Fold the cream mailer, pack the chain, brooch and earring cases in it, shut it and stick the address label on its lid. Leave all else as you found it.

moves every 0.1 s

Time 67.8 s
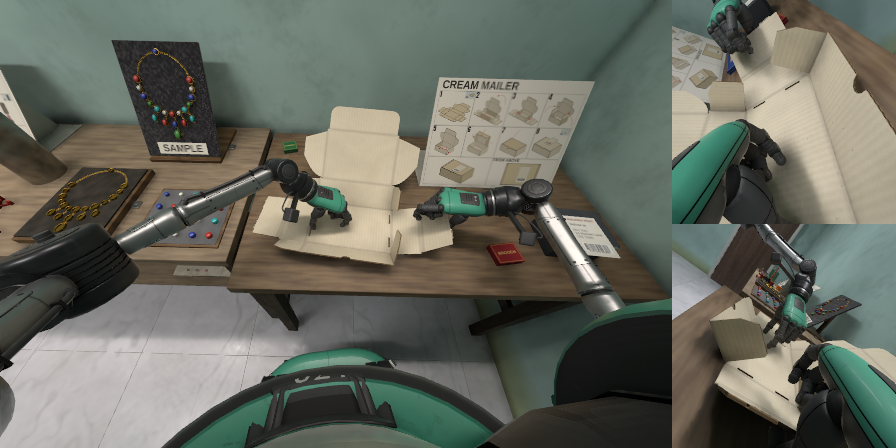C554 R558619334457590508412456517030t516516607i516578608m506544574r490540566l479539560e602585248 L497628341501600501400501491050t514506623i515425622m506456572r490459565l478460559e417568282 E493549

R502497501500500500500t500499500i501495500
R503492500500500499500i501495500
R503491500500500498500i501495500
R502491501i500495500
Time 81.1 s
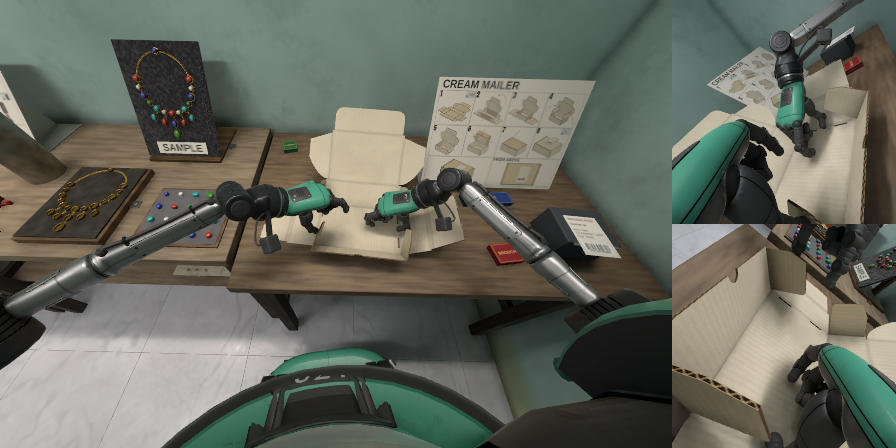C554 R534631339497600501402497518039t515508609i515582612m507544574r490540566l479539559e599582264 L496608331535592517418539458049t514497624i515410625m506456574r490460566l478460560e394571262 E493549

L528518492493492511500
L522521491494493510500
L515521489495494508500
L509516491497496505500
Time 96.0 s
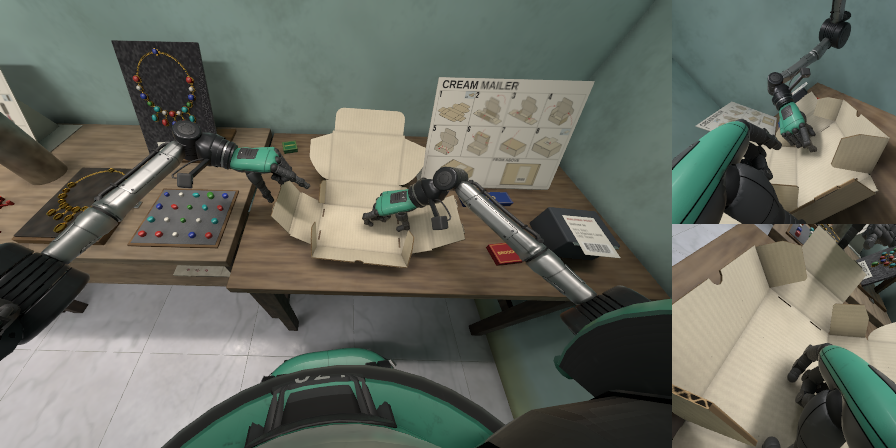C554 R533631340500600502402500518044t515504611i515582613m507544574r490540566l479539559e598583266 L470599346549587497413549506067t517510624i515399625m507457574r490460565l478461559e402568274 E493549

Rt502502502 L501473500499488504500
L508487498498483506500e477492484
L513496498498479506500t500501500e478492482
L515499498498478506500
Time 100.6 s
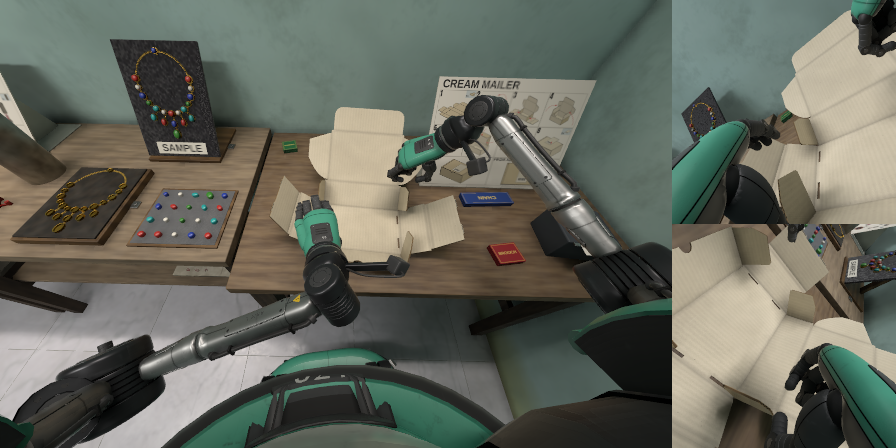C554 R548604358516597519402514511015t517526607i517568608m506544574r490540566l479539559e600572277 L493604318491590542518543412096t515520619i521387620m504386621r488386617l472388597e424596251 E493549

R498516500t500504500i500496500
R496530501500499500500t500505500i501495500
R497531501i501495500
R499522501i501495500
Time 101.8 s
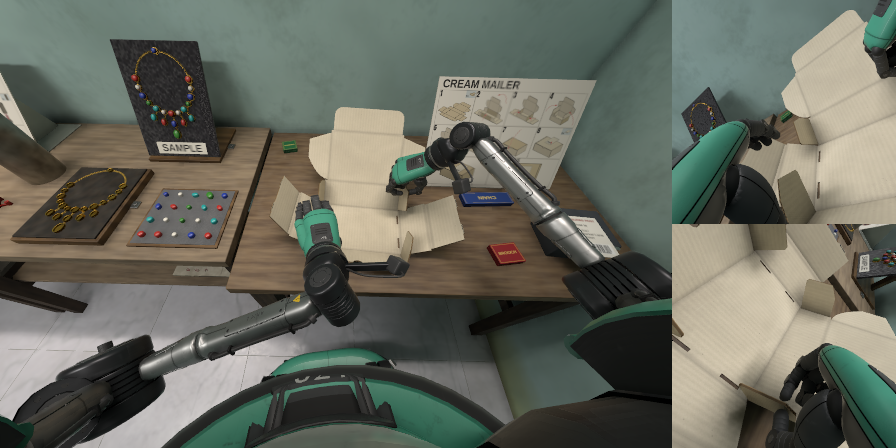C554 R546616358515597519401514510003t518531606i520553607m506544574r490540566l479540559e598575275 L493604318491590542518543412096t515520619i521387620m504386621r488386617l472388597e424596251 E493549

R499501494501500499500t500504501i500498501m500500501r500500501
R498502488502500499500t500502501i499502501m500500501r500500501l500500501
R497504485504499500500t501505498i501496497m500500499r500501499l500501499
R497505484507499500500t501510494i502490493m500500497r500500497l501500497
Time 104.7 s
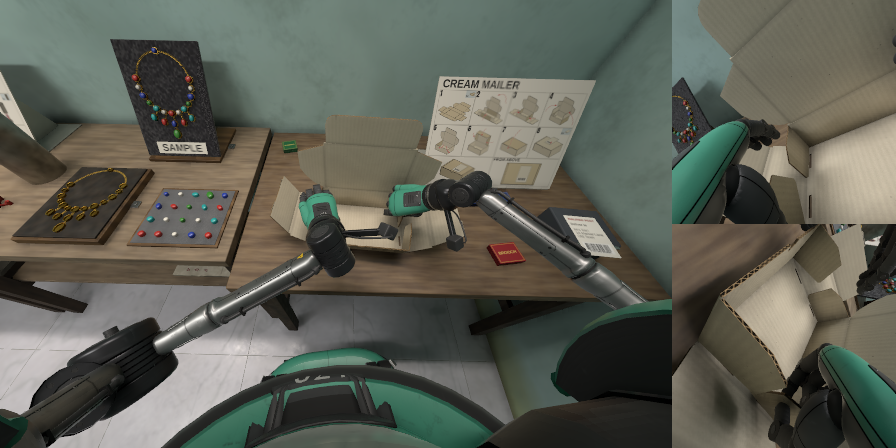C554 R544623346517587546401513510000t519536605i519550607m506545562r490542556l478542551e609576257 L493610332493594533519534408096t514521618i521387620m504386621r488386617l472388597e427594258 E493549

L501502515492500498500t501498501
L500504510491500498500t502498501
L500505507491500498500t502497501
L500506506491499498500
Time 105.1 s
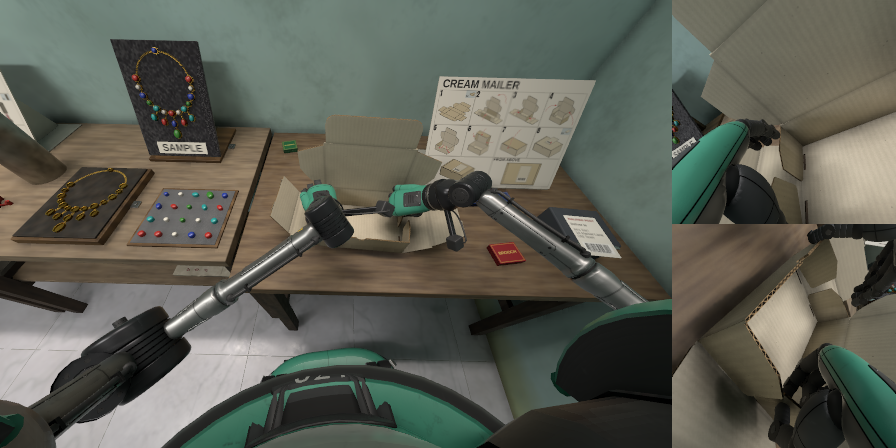C554 R544623346517587546401513510000t519536605i519550607m506545562r490542556l478542551e608576257 L493612337496598519520519404096t515521618i521387620m504386621r488386617l472388597e430593261 E493549

L502506505490499498500
L503505504491499498500
L503504503495499499500t502498501
hold
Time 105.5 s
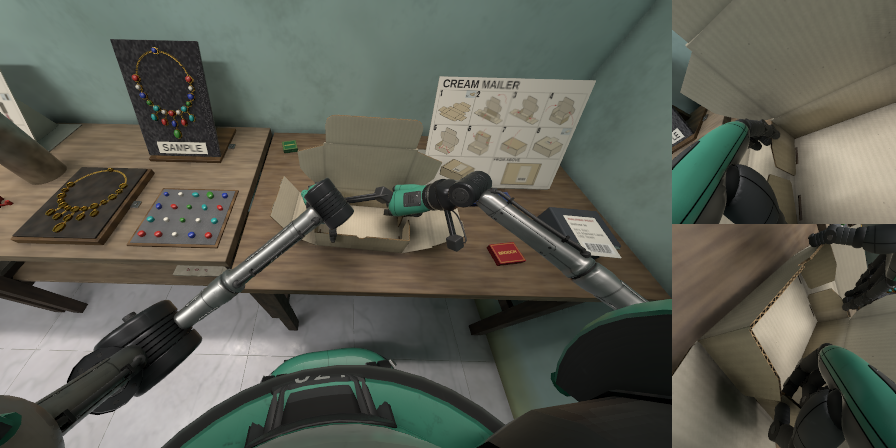C554 R544623346517587546401513510000t519536605i519550607m506545562r490542556l478542551e609576257 L494614338499600507522507403096t514520618i521387620m504386620r488386617l472388597e434593263 E493549

Lt503498501
hold
Lm501500501
Lt503498501
L501501501
L503500502502500500500t504498501m501501501
L504499502504500501500
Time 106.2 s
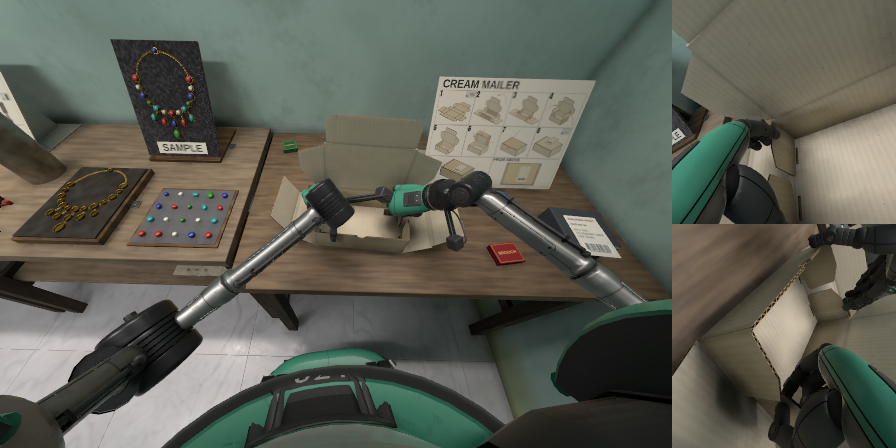C554 R544623347517587546401513510000t519536605i519550607m506545562r490542556l478542551e609576257 L494613339499600509522509403096t515520619i521387620m504386621r488386617l472388597e434593263 E493549

L503501503500500500500
L502503503495499499500
L502505503492499498500m502501500
Rt499514493i503486490r500501500 L502506503491500498500
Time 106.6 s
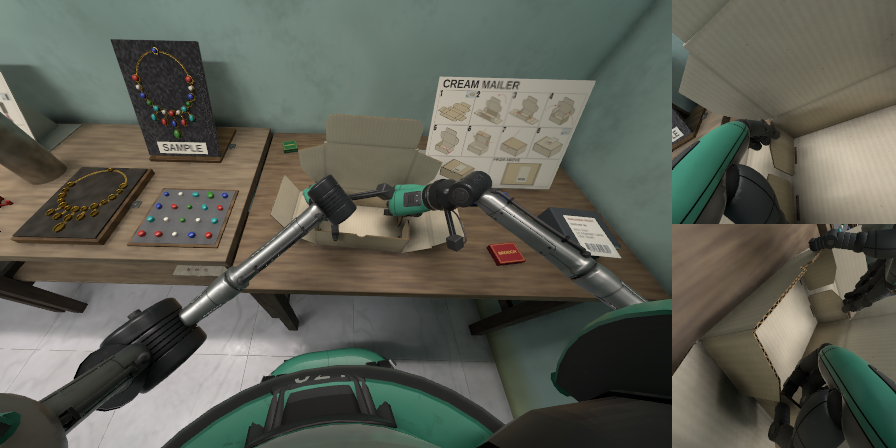C554 R544623347517587546401513510000t519536605i519550607m506545562r490542556l478542551e609576257 L495614339499600505523505403096t516520619i521387620m502384620r488386617l472388597e436592264 E493549

L502506502t502498501m503503501
Lm504504501
hold
Lt501497501m505504501
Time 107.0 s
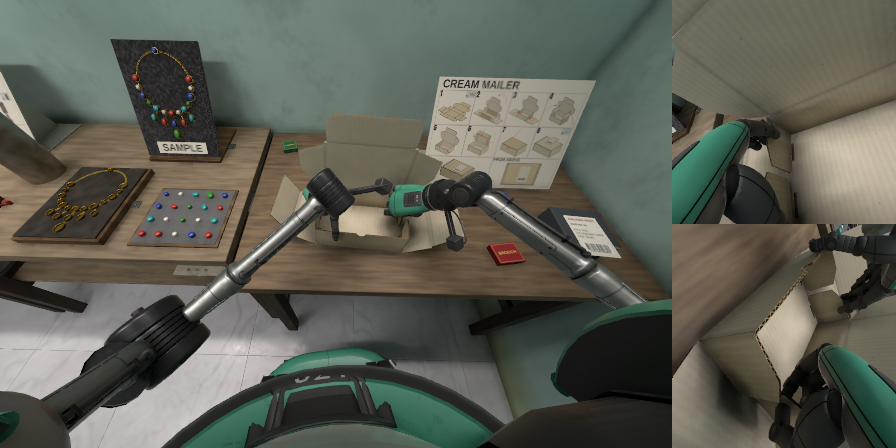C554 R544623346517587546401513510000t518536605i520550607m506545562r490543556l478542551e609576257 L495615339500600500523500403096t516520619i521387620m502384620r488386617l472388597e437592265 E493549

L502501501500501500500
L501497500507502501500t500497501m505505501e491500498
L501493500514503503500
L502494499512503503500m504505501
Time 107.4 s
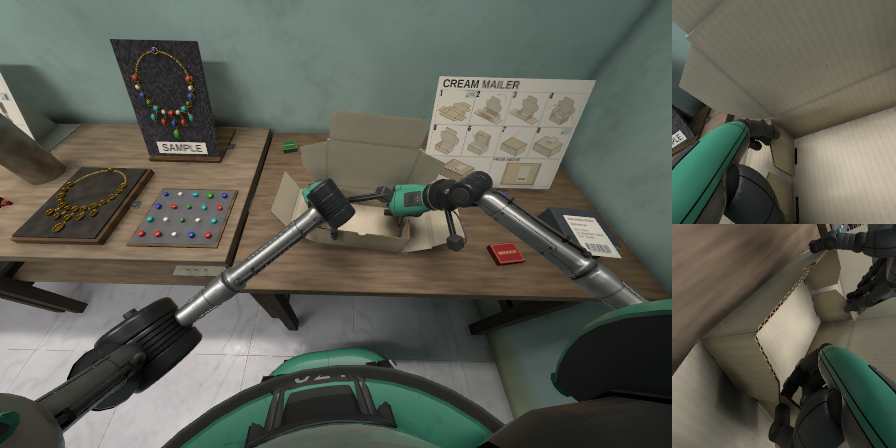C554 R544623346517587546401513510000t518535606i520550607m506545562r490543556l478542551e609576256 L494613340498600509522510403096t516520619i521387620m505386621r488386617l472388597e433592264 E493549

L504497500
L504501501499500499500t499498501
L504503501496500499500m502503501
L504503501494500499500
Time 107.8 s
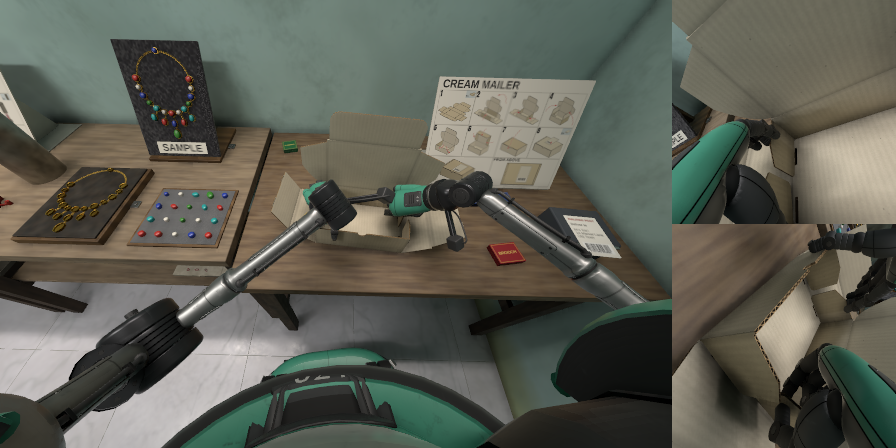C554 R545623346517587546401513511000t518535606i520550607m506545562r490543556l478542551e609576257 L495614340498600509523509403096t514520619i521387620m504386621r488386617l472388597e434592264 E493549

L503503501494501498500m503503501
L503504501493501498500
L503504501494501498500
L503502501496502499500t502498501
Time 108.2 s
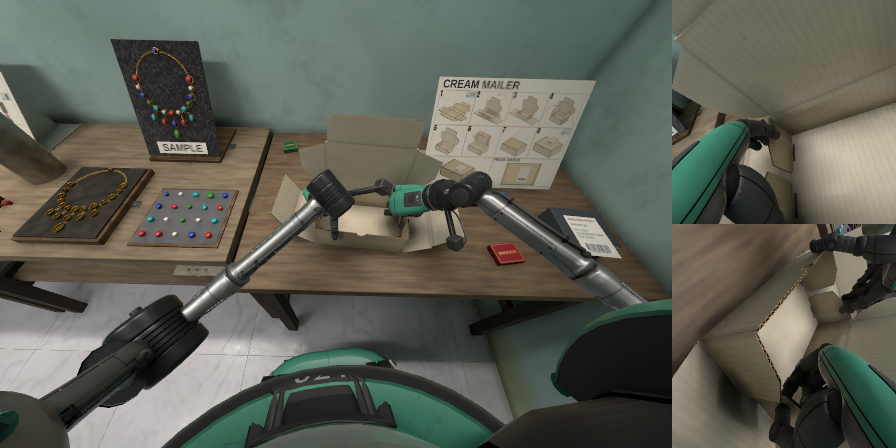C554 R544623346517587546401513511000t518535606i520550607m506545562r490543556l478542551e609576257 L495615340500600501523501403096t514520619i521387620m503385621r488386617l472388597e436592265 E493549

hold
hold
L503497500507503502500m505505502
L502493499514504503500
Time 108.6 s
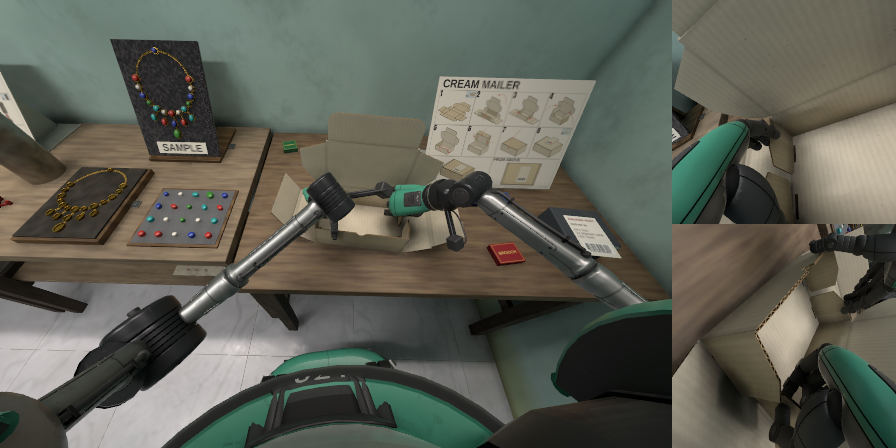C554 R544623346517587546401513511000t518535606i520550607m506545562r490543556l478542551e609576257 L495614340499600505522505403096t515520619i521387620m503386621r488386617l472388597e435592264 E493549

L504494499512503502500
L505497500
L505500501500501500500m504503500
L504502501497501500500
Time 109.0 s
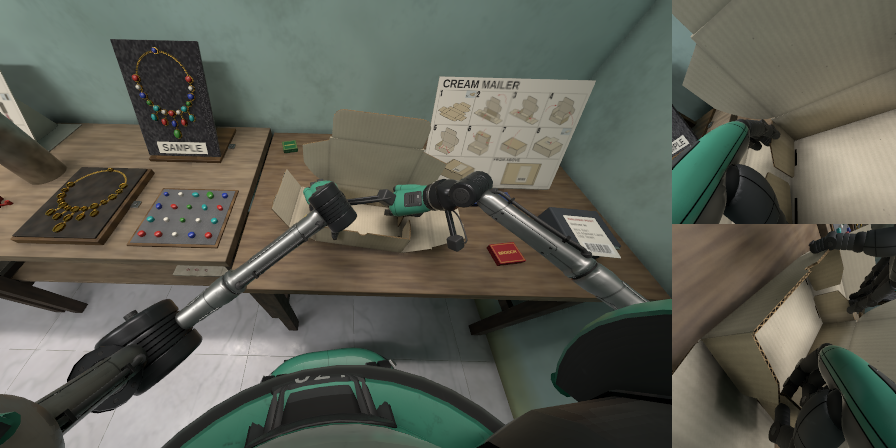C554 R545623346517587546401513511000t518535606i520550607m506545562r490543556l478542551e609576257 L495613340497599513521513403096t515520619i521387620m504387622r488386617l472388597e434593263 E493549

L505502501496501499500
L505502501496501499500m504503500
hold
Lt502498500
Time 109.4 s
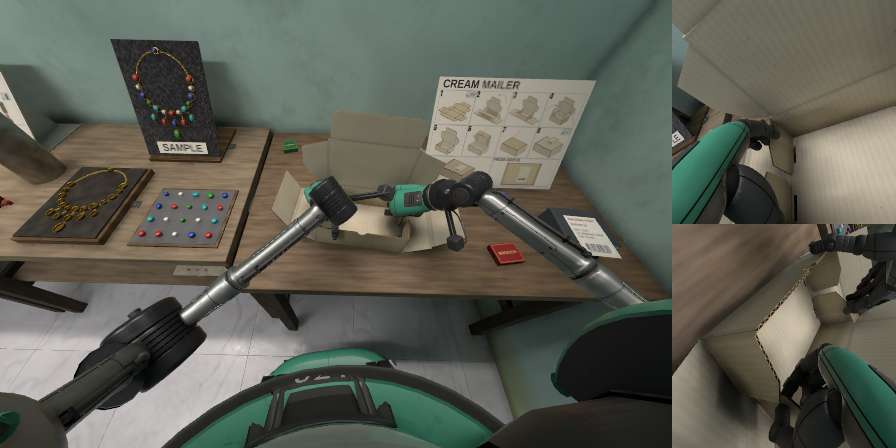C554 R545623346517587546401513511000t518535606i520550607m506545562r490543556l478542551e609576257 L495614340498600508522508403096t515519619i521387620m504385621r488386617l472388597e435592264 E493549

hold
hold
L500500500
L496500501501502500500t501500500
L496500501m504505501
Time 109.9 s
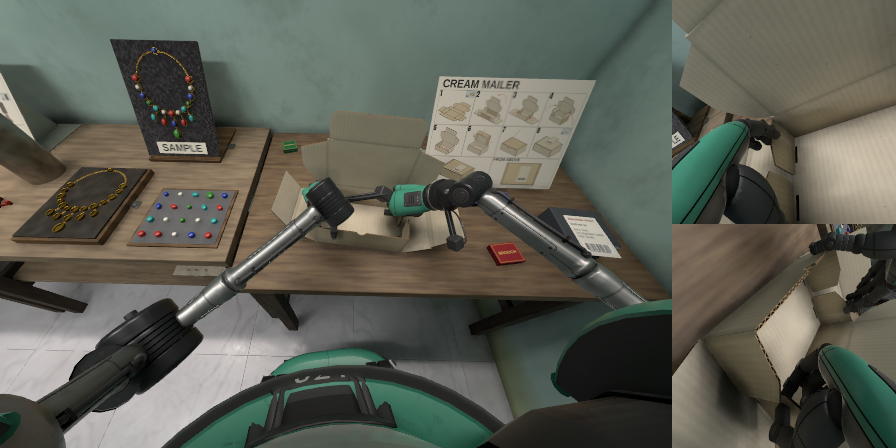C554 R544623346517587546401513511000t518535606i520550607m506545562r490543556l478542551e609576257 L494614340498600509521509403096t517519619i521387620m506386621r488386617l472388597e434593263 E493549

L499499501501501500500
L499495500506502501500t499500501e491499499
L499493499511504502500m501503501e486499496
L500494499510503502500
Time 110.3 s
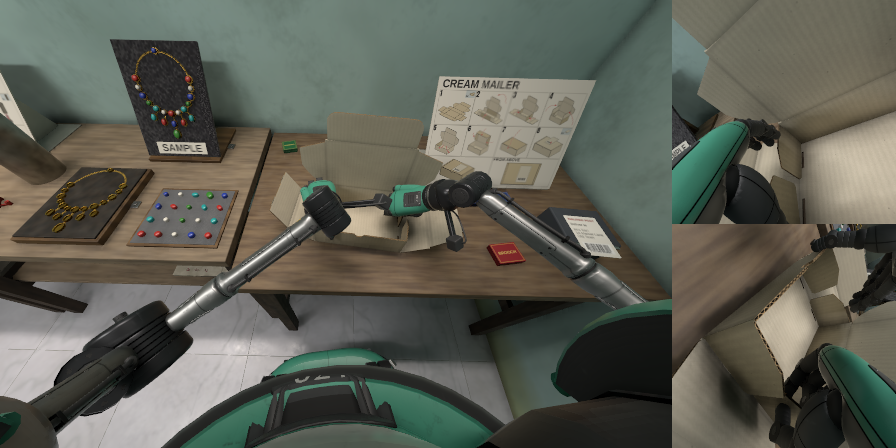C554 R544623346517587546401513511000t518535606i520550607m506545562r490543556l478542551e608576257 L493612340497598519517520403096t515521619i521387620m507390622r488386617l472388597e430592262 E493549

L502498499505502501500t499498501m498498500
Lm497497499
Lt500498500m497497499
hold
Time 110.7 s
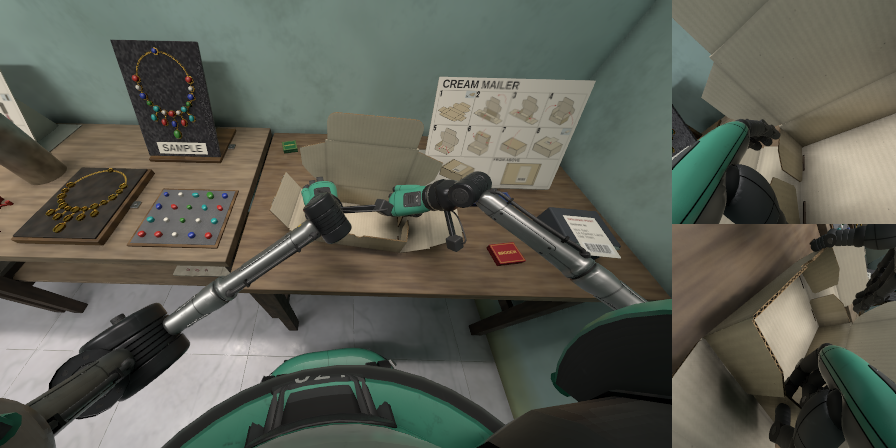C554 R544623346517587546401513511000t518535606i520550607m506545562r490543556l478542551e608576257 L494611340496598522516522404096t514520619i521387620m504387621r488386617l472388597e429593262 E493549

hold
L502501505498500499500
L504502508496501499500t501499501
L504502507495501499500t502499501
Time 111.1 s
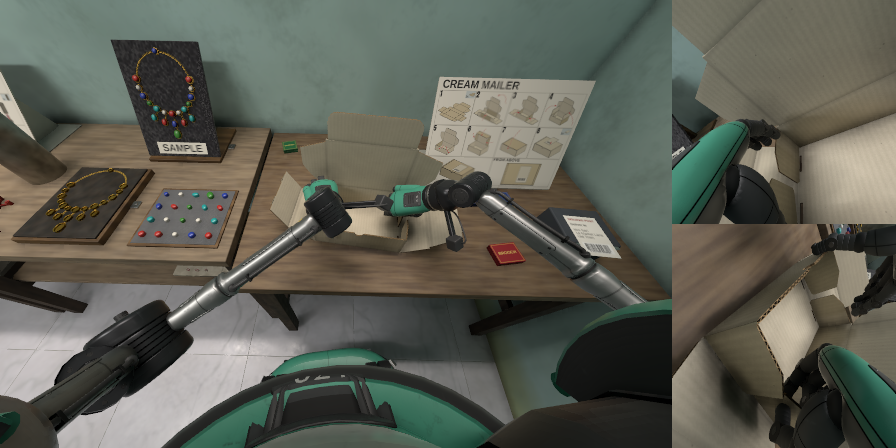C554 R544623347517587546401513511000t518535606i520550607m506545562r490543556l478542551e608576257 L495612342498598518515518403096t513520618i521387620m504386621r488386617l472388597e431592263 E493549

L502502503495499499500t503499501
L501503502495498499500t504498501
L501504502495498499500t504498501
L501504502494499499500t504498501
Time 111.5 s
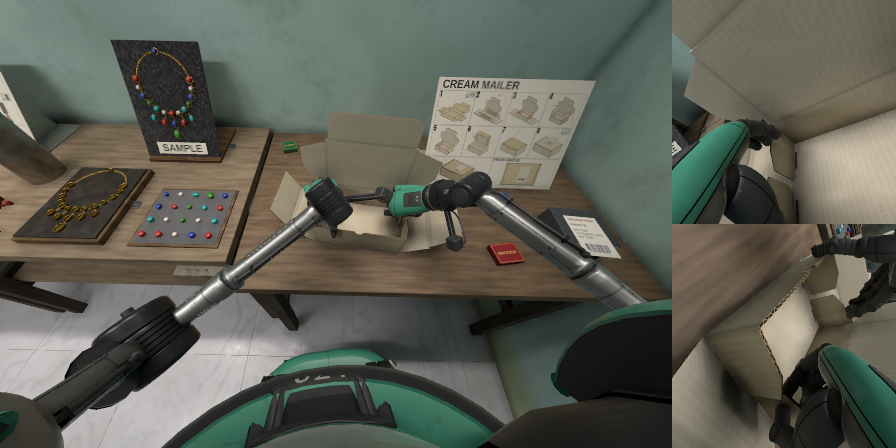C554 R544623347517587546401513511000t518535606i520550607m506545562r490543556l478542551e608576257 L495613342499599511517511402096t514520619i521387620m504386621r488386617l472388597e433592264 E493549

L501503502494499500500t504498501
L501504501495499500500
L500506502495499499500t503498501
L499507502495500499500
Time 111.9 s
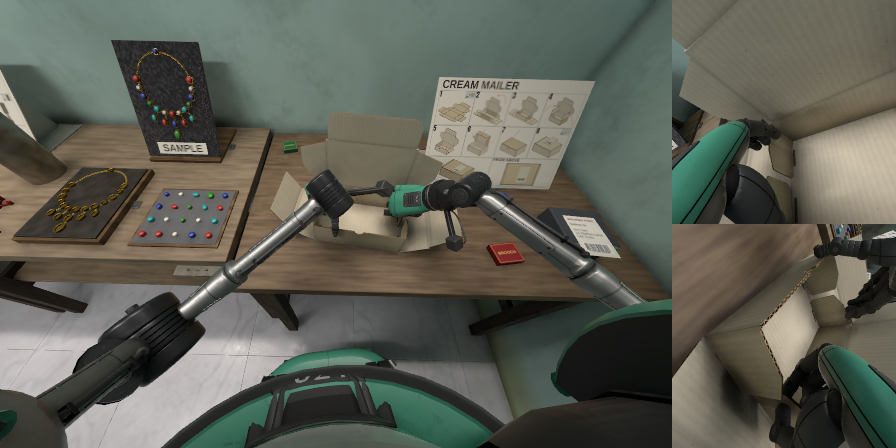C554 R544624347517587546401513511000t518535606i519550607m506545562r490543556l478542551e608576257 L496613342500600507518507402096t516520619i521387620m503385620r488386617l472388597e435591266 E493549

L499507501m501501502
Lm502501502
hold
R500501502500500500500 Lm502501502
hold
Lm502502503
Lt502498500
R500501501500500500500
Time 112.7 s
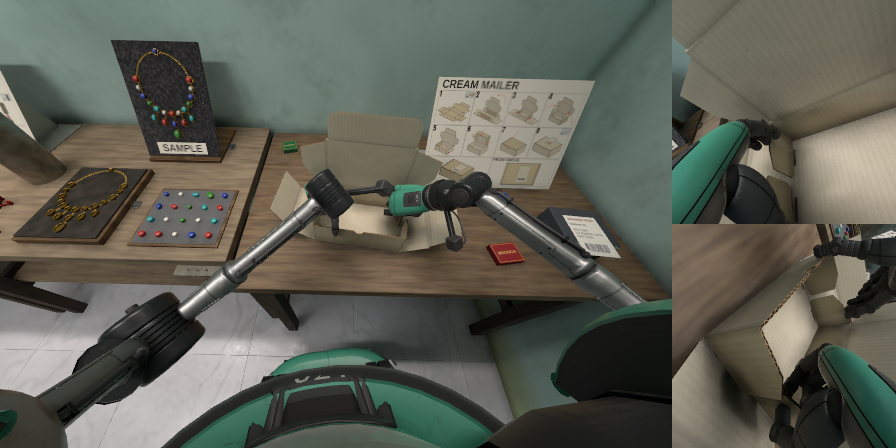C554 R544623347516587547401513511000t517535606i520550607m506545562r490543556l478542551e608576257 L495613342499600507518507402096t517520619i521387620m503385621r488386617l472388597e434591266 E493549

hold
Lm502503502
hold
Rt501514493
Rt500507497i501493495 L499508502495500499500
Rt500499500i500499500 L499509502493500499500m503503502
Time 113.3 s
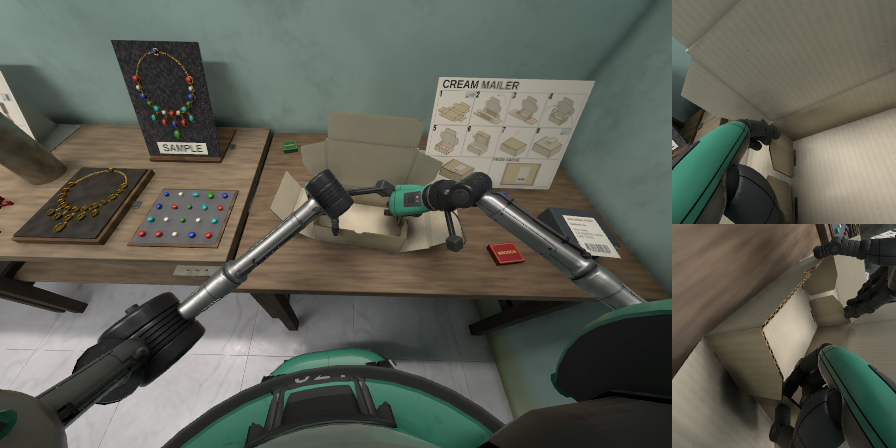C554 R544623347516587547401512511000t518535606i520550608m506545562r490543556l478542551e608576257 L495613342500600507518507402096t517519619i521387620m504385621r488386617l472388597e435591266 E493549

R501498503499501499500i500501500 L499510502492500499500t502500501m503503502
R502492505498504499500t500498500i499501500 L499512501492500499500
R502491506499504499500t500498500i500502500 L500513501492501499500m502504503
R501496504t500497500i499503500 Lt500498501
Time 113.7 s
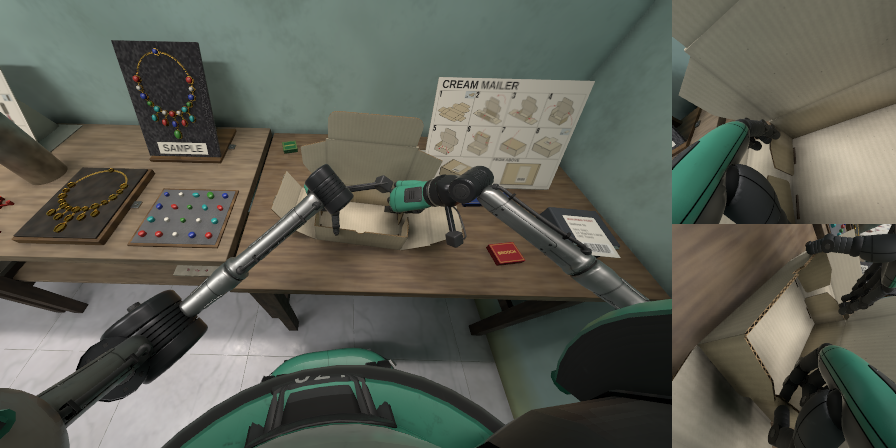C554 R545621348519587545402513514000t518533606i520551608m506545562r490543556l478542551e608576258 L495612343500600504518504402096t518521619i521387620m505384620r488386617l472388597e435591267 E493549

Rt500492501i498513500m500499505r500500503l500499501
Rt499488500i498517500m500499506r500500504l501498505 Lt499497501m501507504
R500492502t498485502i498519499m500500506r500499504l500498504 Lt499497501
R500479503t498487504i498515499m500500506r500498506l501498504 Lt499497501m501508504
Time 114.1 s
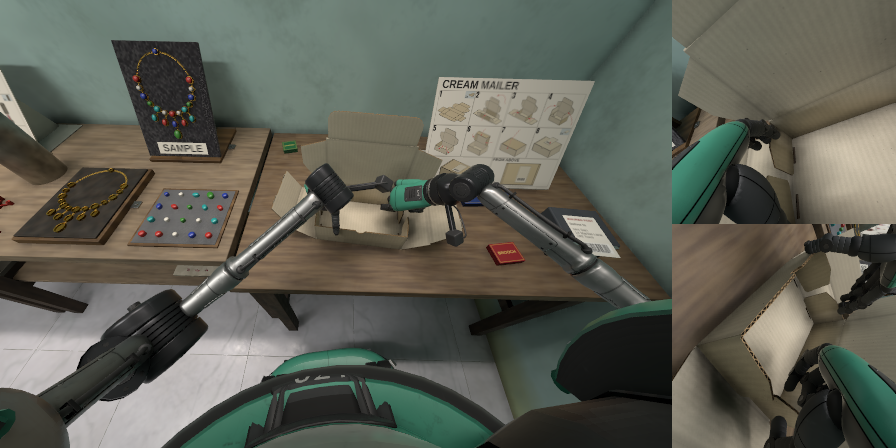C554 R545619348519587545402514515022t517520607i517569608m506544568r490543560l479540555e608575258 L496612343500600504518504402096t518521619i521387620m505383620r488386617l472388597e435591267 E493549

R500469506502500500500t499494502m500500505l501498503 Lt499497501m501508504
R499467511505500501500t499500499m500500504r500498503 Lt499497501m501509504
R498467518507499501500t500503497m500500502r500500502l500500502
R499471523507499501500r500500502 Lt499496501m501510505
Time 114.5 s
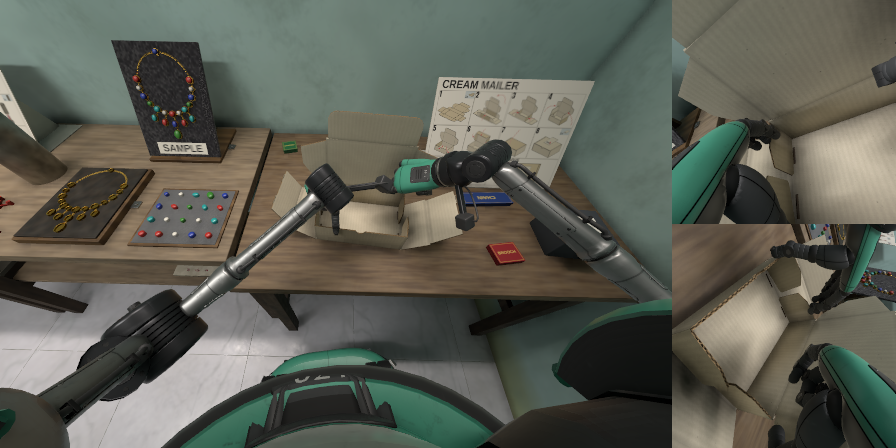C554 R545605352518584551402512515031t515515608i516578607m506544574r490540565l479538558e609572261 L496612343500600504518504402096t517521619i521387620m504383620r488386617l472388597e435591267 E493549

R501479525506499501500r500500501
R503490526l500501501 Lm501511505
R501495512l500501501 L498513500t499497501m500511504
R498493487l500501501 Lt499498501m499512504
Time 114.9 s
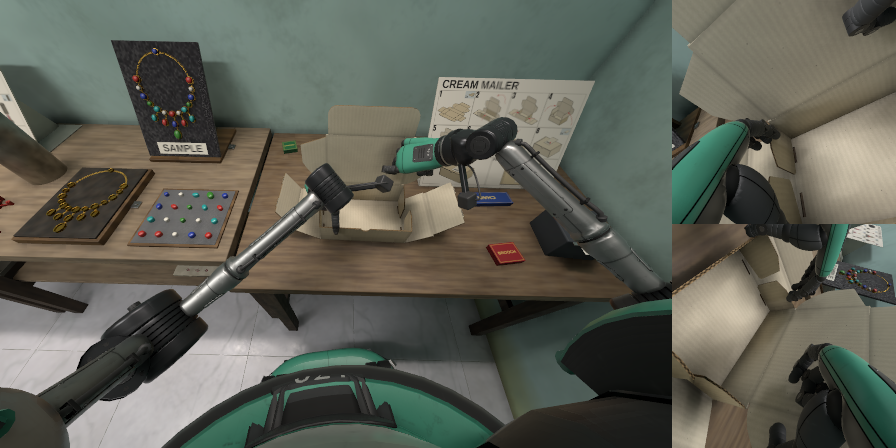C554 R545599360517581556402510515029t516516607i516578607m506544574r490541566l479539559e607572266 L496612343500600504517504402096t517519619i521387620m505383621r488386617l472388597e435591267 E493549

R508495471498502503500 Lm499512504
R525500468496505507500e528480461 Lm499512504
R537505471494508511500e526479454
R540507474492510514500e513496450 Lm499513504
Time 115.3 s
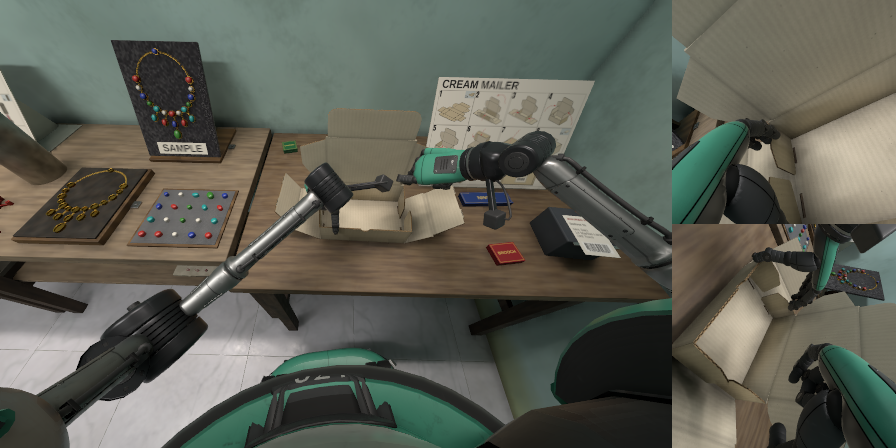C554 R554598347513585551402502521029t516516607i516578607m506544574r490540566l479540560e617565251 L496612343500600504517504402096t517520619i521387620m505384620r488386617l472388597e435591267 E493549

R542509475490512516500e499513449
R545510474490513517500 Lm499514504
R546510474490513517500
R546511473490512516500
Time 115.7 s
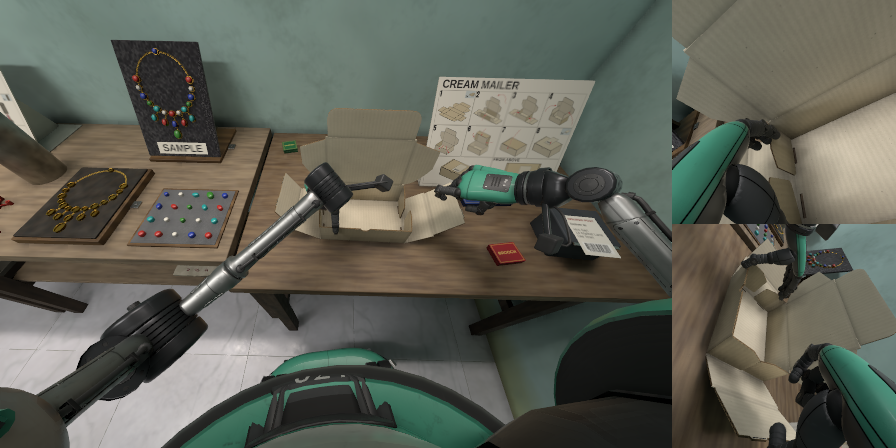C554 R571601335498592538410482539029t516516607i516578607m506544574r490540566l479540560e614572230 L496612343500600504517504401096t517520619i521387620m505384620r488386617l472388597e435591267 E493549

R546512473490512516500 Lm499515505
R546512474490512516500 Lm498515505
R535509480492509512500
R517505490495505506500
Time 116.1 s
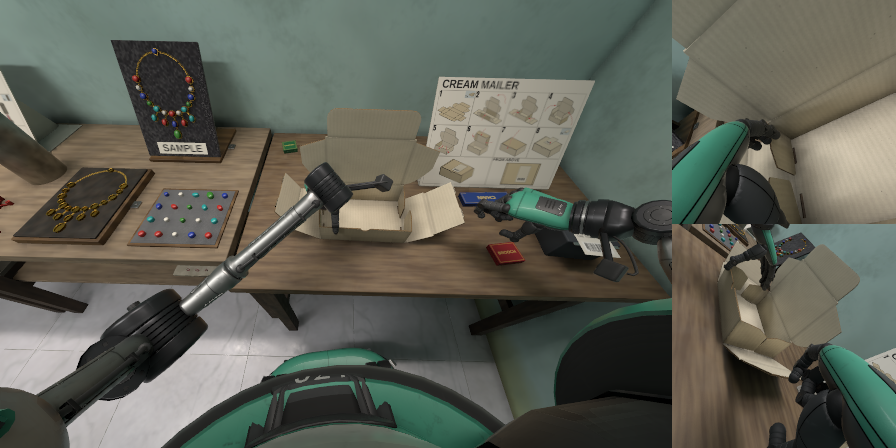C554 R588605323483594529423469555030t516516607i516578607m506544574r490540566l479540560e608576218 L496612343500600504517504401096t517520619i521387620m504384621r488386617l472388597e435591267 E493549

Lm499516504
hold
R500501502 Lm499517504
Rt501499501i500501502m500500501
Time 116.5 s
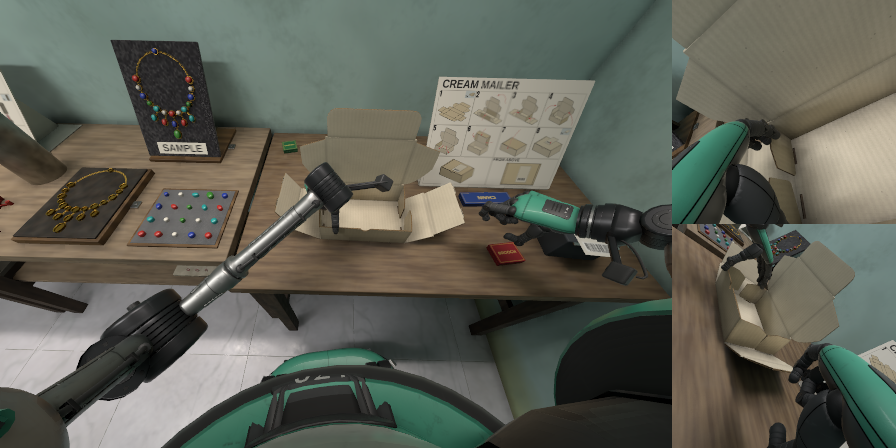C554 R589605322482595527424469557030t516516607i516578607m506544574r490540566l479540560e608576217 L496612343500600504517504401096t517520619i521387620m504385620r488386617l472388597e435591267 E493549

Rt502495508i500506511m499501512
Rt502486515i502517517m498514535
Rt498478514i506522513m499537546 Lm499517505
Rt499479507i507517505m501556535
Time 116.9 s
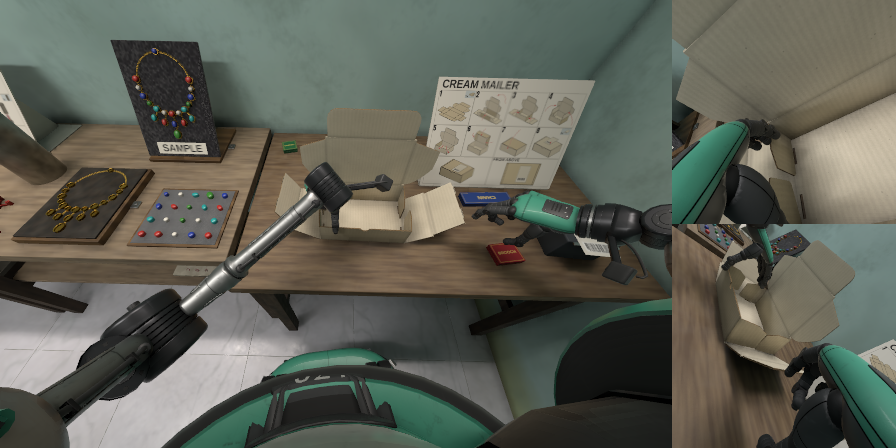C554 R590606322482595527424469557051t518506620i517593623m505550602r490540566l479540560e608576217 L496612343500600504517504401096t517520619i521387620m504385620r488386617l472388597e435591267 E493549

Rt499487501i506507500m502545514
Rt499494499i503502499m501526501 Lm498518505
hold
hold
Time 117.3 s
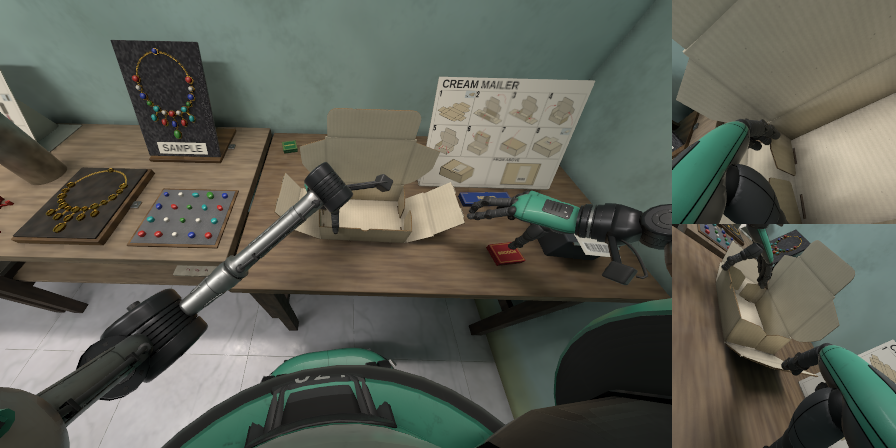C554 R590606322482595527424469557096t515488623i524601626m506605625r490540566l479540560e607576217 L496612343500600504517504401096t517520619i521387620m504385621r488386617l472388597e435591267 E493549

hold
Lm499519504
hold
hold
hold
hold
Lm499519505
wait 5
Lm499520505
hold
hold
Lm499520504
hold
hold
hold
hold
Lt500496502
hold
Lm499520504
hold
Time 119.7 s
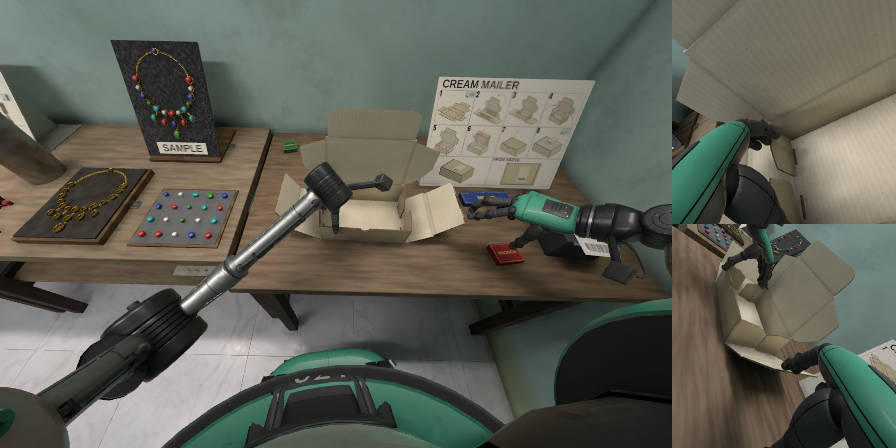C554 R590606322482595527424469557096t515488623i524601626m506606625r490540566l479540560e607576217 L496612343500600504516504401096t517520619i521387620m504386621r488386617l472388597e435591267 E493549

Lt499496501
hold
hold
hold
hold
hold
Lt499497501
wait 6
Lt498498501
hold
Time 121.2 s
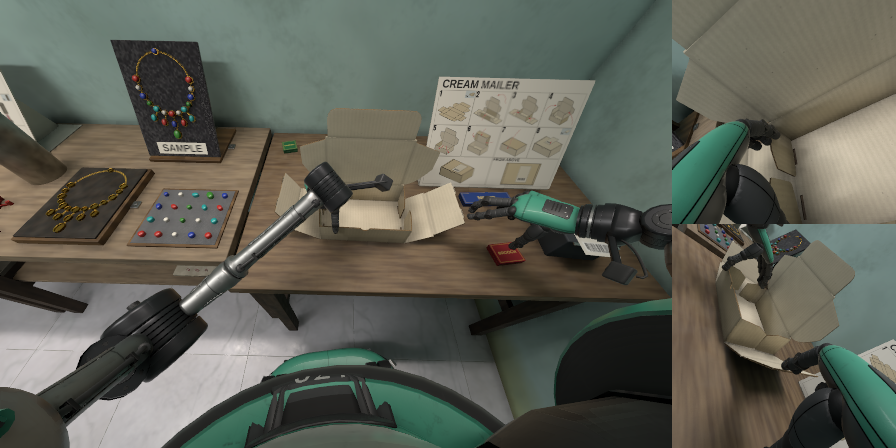C554 R590606322482595527424469557096t515488623i524601626m506606625r490540566l479540560e607576217 L496612343500600504517504401096t517520619i521387620m504386621r488386617l472388597e435591267 E493549

hold
Lm499520505
hold
hold
Lt499497501
hold
hold
Lt499497501
Lm499521504
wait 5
Lt500496501
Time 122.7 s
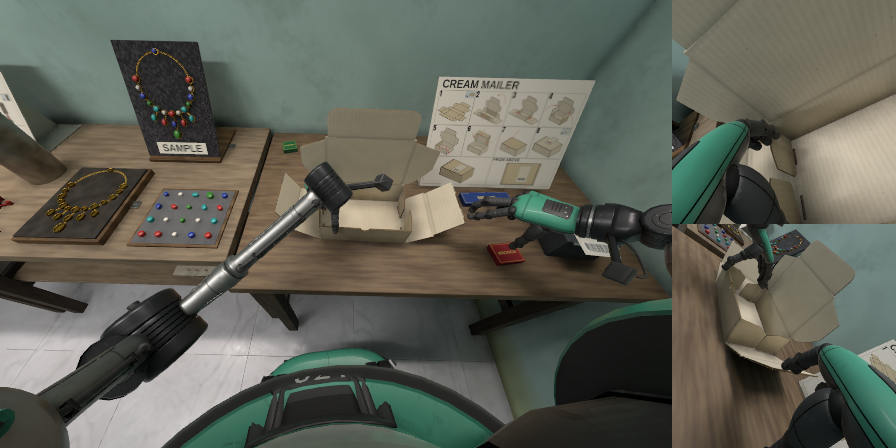C554 R590606322482595527424469557096t515488623i524601626m506606625r490540566l479540560e607576217 L496612343500600504517504401096t516520619i521387620m504386621r488386617l472388597e435591267 E493549

hold
R500501502t500507501i500501499m500498500
R503509510502498504500t500512502i500496500m500493500
R507520520505495508500t500516501i500492499m500488500 Lt499498500
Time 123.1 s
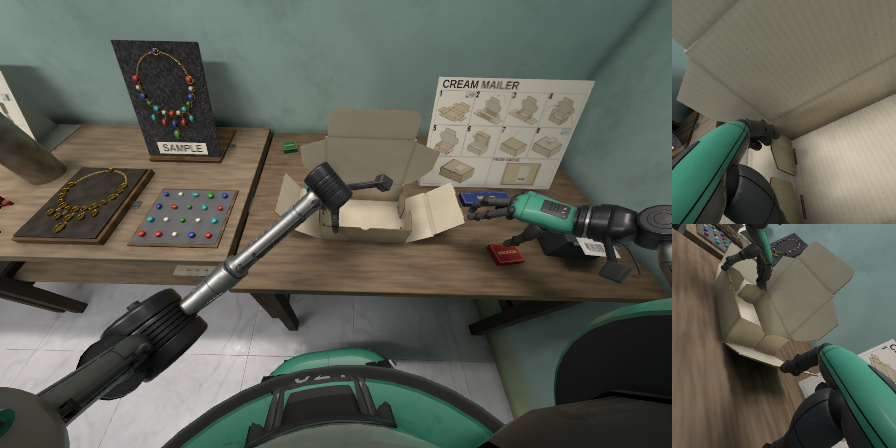C554 R590608325478593529424465555086t515497625i523596627m506601625r490540566l479540560e608577219 L496612343500600504517504401096t517518619i521387620m504386621r488386617l472388597e435591267 E493549

R510526526507494510500t500513500m500488500 Lt499499500m498520504
R510526528507494511500t500510500i500496498m500488500
R500520522505495508500t500511500i500494499m500488500
R487512514503497504500t500506500i500488500m500488500 Lt499500500
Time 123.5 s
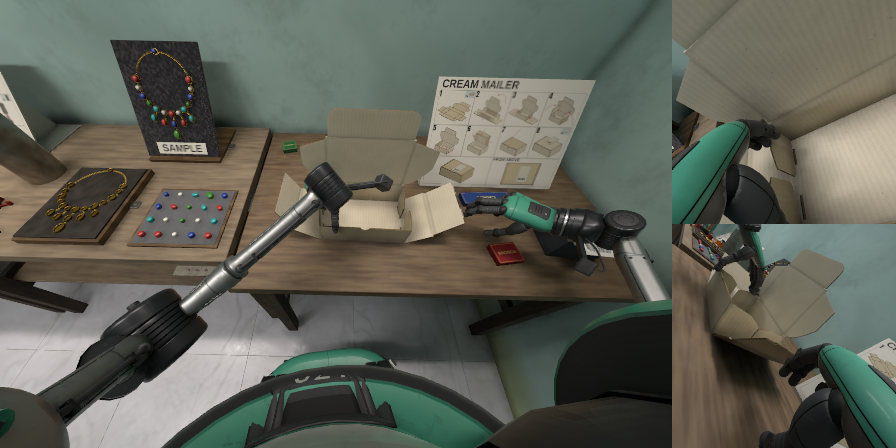C554 R591617335463586534425450545059t515512625i523588625m506584625r490540566l479540560e605583231 L496612343500600504517504401096t516519619i521387620m503389621r488386617l472388597e435591267 E493549

R478503508502496502500t500504500i500488500m500494500 Lm500517505
R475494507501494502500t500503500i500495500m500495500 Lt499500501m500516505
R474487508501492503500i500496500m500496500
R474484508502490504500t500501500i500499500m500499500 Lt500500501m500515504
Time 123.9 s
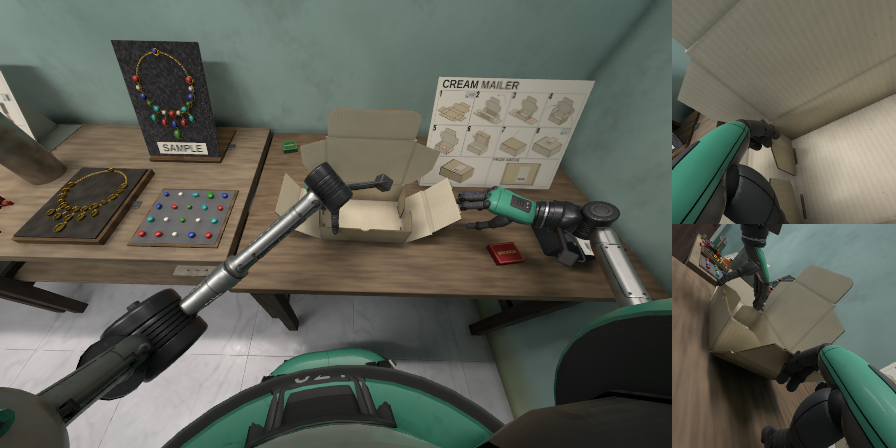C554 R580614338456584532424446536047t515516625i523578625m506577625r490540566l479540560e604585236 L496612343500600504517504401096t516521619i521387620m503389622r488386617l472388597e435591267 E493549

R473485508502489506500t500510499i500493500m500495499r500500498l500500498 Lm500514504
R471489508503488508500t501519497i499489499m500491498r500500497e497502520 Lt500497501
R469494509502487508500t500499500i501500500m501500500r500500501l500499500 Lm500513504
R469498509501487507500i501505500m501505501l500500501
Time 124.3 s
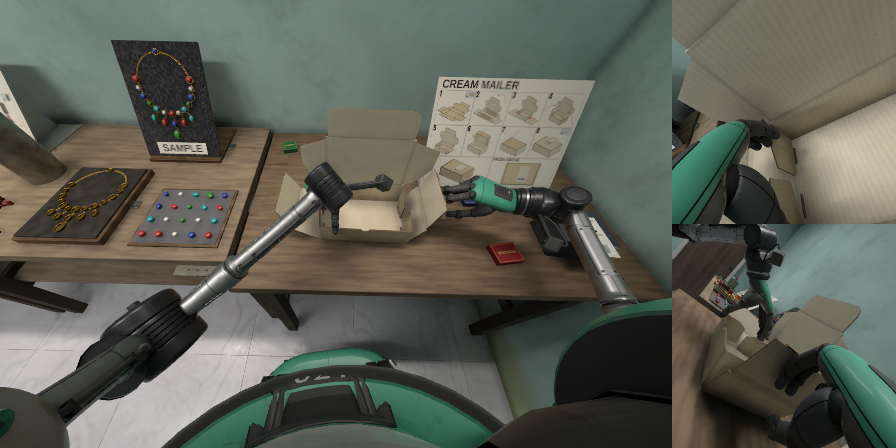C554 R567609340442578525425437520034t515524624i523573625m506573624r490540565l479539559e602585245 L495612343500600504517504402096t516521619i521387620m503388622r488386617l472388597e435591267 E493549

R469500508501488505500l500500501 Lt499496501m500512504
R467502507501490504500i500502500m500506501
R466503506500492502500m500506501
R468504506500494501500 Lt503497501m504512504
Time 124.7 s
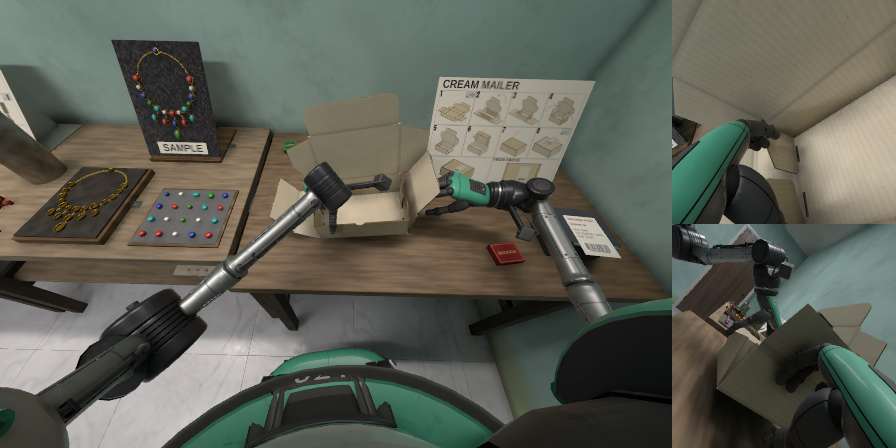C554 R554609342435574518426433508044t515517624i524576625m506576625r490540566l479539559e598588253 L495612343499600504518504402096t513519619i521387620m499387622r487386617l472388597e435591267 E493549

R472507506499495500500m500504501 Lm504512503
R475512507497496500500 Lm505512503
R483510507497498499500 Lt502500500m503498499
R494503502499499499500m501500500 Lt500502500m501489497
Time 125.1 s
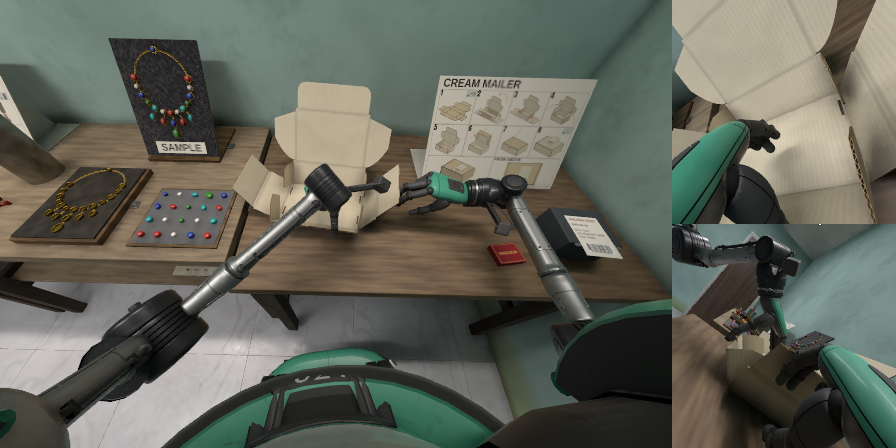C554 R546612344434574512426433507046t515517624i524576625m506580626r490540566l479539559e593589257 L495616342500600498517498402096t516518619i521387620m504395624r488386617l472388597e436591265 E493549

Rm500498499 Lt499502499m500489497
Rm500497499
hold
Lt500501500
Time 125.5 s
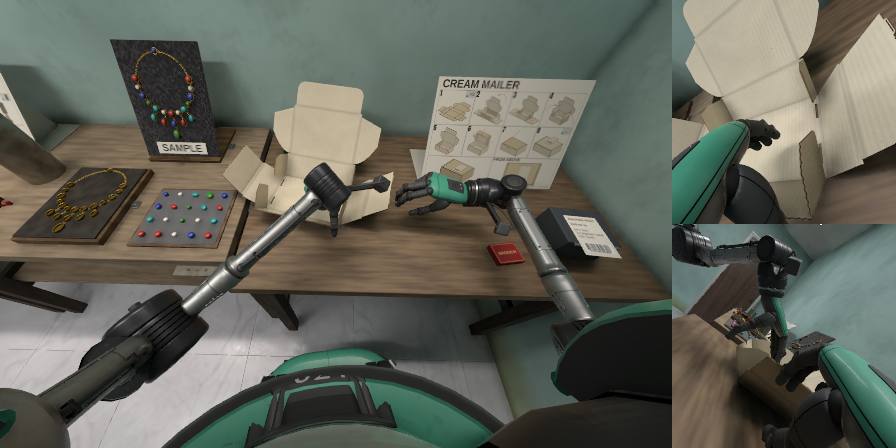C554 R546612344434574513426433506045t515517624i524576625m506577625r490540566l479539559e593589258 L495615342501600498517498402096t515519619i521387620m504387621r488386617l472388597e436591266 E493549

hold
R500500501
hold
hold
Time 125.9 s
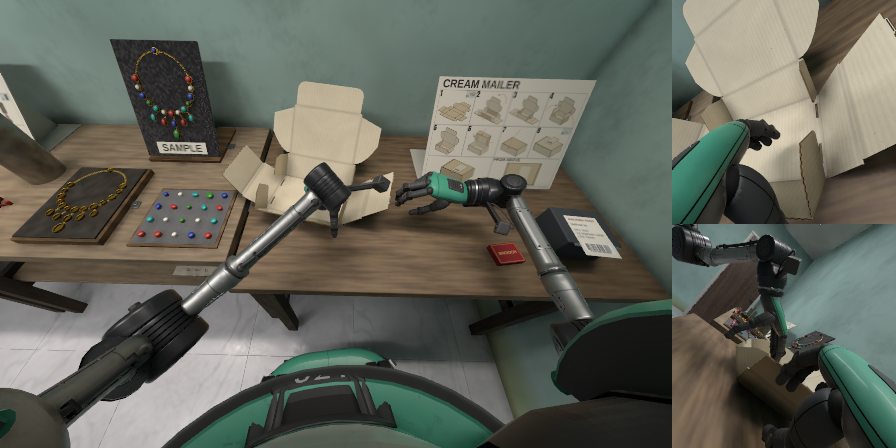C554 R546612344434574513426433506045t515517624i524576625m506577625r490540566l479539559e593589258 L495615342501600498517498402096t515520619i521387620m504386621r488386617l472388597e436591266 E493549

Rt500502500i500499500m500499500 L497483502500502500500t500498501i500502501m500502501r500502501l500506504
Rt500501500m500499500 L491468507500506500500t500492504i500507504m500508504r500507504l500511507
Rt501511498i499495499m500495499r500500499l500500499 L479477516501514500500t500488505i500511505m500512503r500512504l500513508e476486511
R499498500500501500500t500502500i500498500m500498500r499500500l501500500 L468495524501522500500t500489504i500512504m500512502r500512503l500508504e463486506
